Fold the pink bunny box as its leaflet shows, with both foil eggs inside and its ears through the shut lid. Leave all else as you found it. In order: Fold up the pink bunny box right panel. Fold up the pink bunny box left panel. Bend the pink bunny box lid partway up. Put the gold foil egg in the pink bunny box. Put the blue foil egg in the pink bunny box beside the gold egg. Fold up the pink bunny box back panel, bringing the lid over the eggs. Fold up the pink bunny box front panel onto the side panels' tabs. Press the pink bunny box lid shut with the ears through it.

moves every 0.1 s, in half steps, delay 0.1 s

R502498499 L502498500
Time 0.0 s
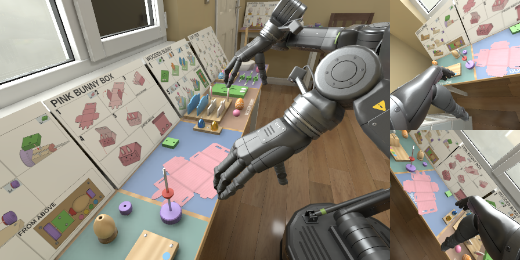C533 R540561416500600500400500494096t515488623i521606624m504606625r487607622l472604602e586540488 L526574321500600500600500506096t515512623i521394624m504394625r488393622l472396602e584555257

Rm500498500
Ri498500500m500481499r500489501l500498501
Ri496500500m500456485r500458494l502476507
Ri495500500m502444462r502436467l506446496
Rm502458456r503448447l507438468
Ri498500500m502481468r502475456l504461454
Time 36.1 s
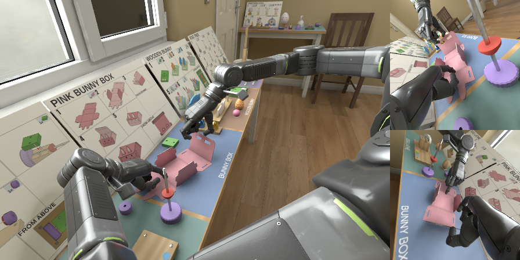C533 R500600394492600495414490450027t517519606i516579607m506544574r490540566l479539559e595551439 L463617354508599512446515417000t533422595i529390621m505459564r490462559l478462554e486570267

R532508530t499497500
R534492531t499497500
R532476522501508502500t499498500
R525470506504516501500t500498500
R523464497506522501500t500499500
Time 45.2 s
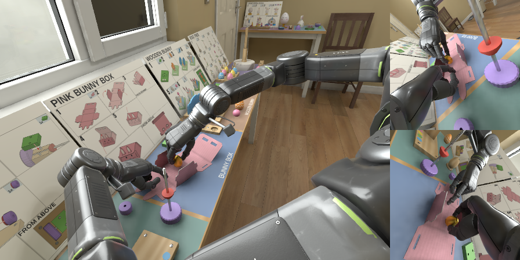C533 R483609379479597515419491442013t515527624i516565625m506545563r490543556l478542550e579553426 L463617355508599512446514417000t533422595i529390621m505459564r490462559l478462554e486570267

hold
Rt501509498i501491498
R500496500t500504499i500496499
Rt500499500i500501500
R502494500i500501500
R502494500t500498500i500502500 Li500510504
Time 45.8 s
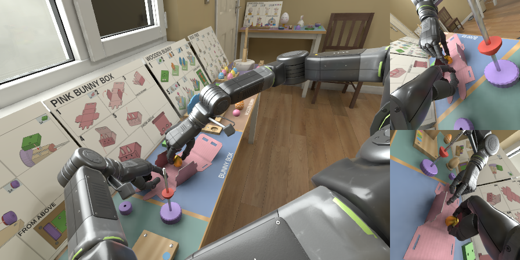C533 R483609379479597515419491442015t515526624i515567625m506545563r490543556l478542550e579553426 L463617355508599512446515417000t533422595i529390621m505459564r490462559l478462554e486570267

R502490500t500498500i500502500
R502480500t500495500i500504500m500500501
R502466500t500495500i500505500m500499505r500497503l500499501
R503448505m500499506r500498506l501498505
R506436510500502500500i500503500m500500506r500499505l500498504
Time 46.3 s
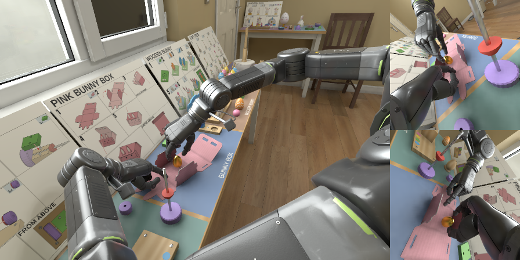C533 R483604379478597515419491442022t515521624i515572625m506544565r490541557l478541551e579551427 L463617355508599512446515417000t533422595i529390622m505459564r490462559l478462554e486570267

R509428523500506500500m500500506r500500503l501499506
R516430539498510500500m500500505r500500502l500499504 Li499510503
R522452563498514500500m500500504r500500502l501499504e532468530 Li499510502
R528478581500516498500r500500502l500500502
R532496590500516498500r500500502l500500502 Li500508502
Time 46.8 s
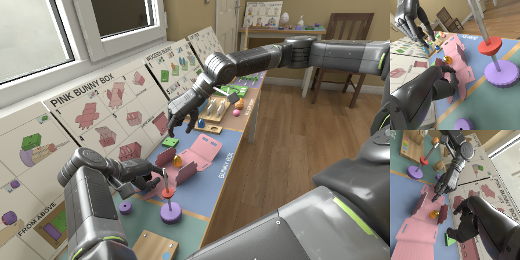C533 R487589390480597516414491449024t515520624i516574625m506544573r490541563l479539558e584543433 L463617355508599512446515417000t533422595i529391622m505459564r490462559l478462554e486570267

R534498592500514500500r500500502
R533498594500514500500r500500502
R534498592500516500500
R533500594500516500500e549494526
R532502592500516500500
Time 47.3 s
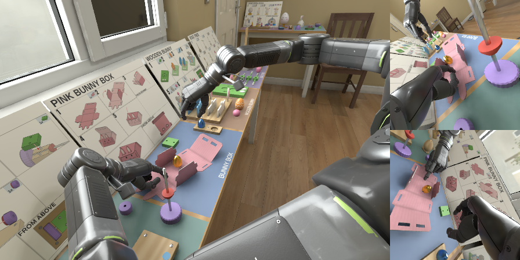C533 R496588414482597519408491462024t515520624i516574625m506544574r490541566l478539560e598543441 L463617355508599512446515417000t533422595i529390621m505459564r490462559l478462554e486570267

R529506585500514500500
R526514572500514500500
R519522552500512500500
R512524529500508500500
R507516514
